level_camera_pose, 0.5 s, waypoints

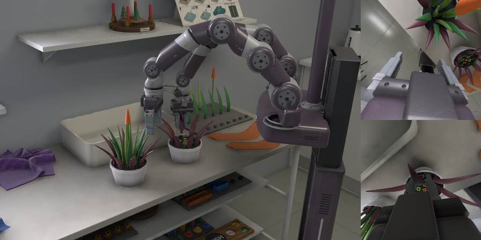R 22 782 1802, -1 100 1, 96 1 27, 28. L -84 638 1459, 0 100 0, 20 0 98, 94. Base. Camera 922, 1 39 92, 100 -2 0
R506695700499600501596501527028 L479660615500600500520500598094 B500500500

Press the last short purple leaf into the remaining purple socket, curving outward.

R506700701499600501596501527000
